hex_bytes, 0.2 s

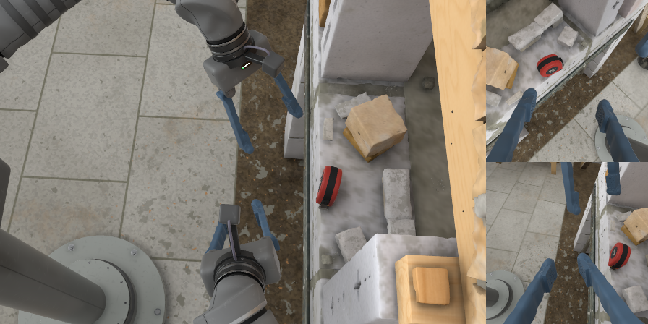R 4 755 224, 3 69 72, 95 -24 19, 32. L 49 752 383, 38 85 -37, -80 9 -60, 90. Camera 1934, 0 92 39, 100 0 0

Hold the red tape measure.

79F96491C6BA8D1A47BD08977219987EA8F8480463
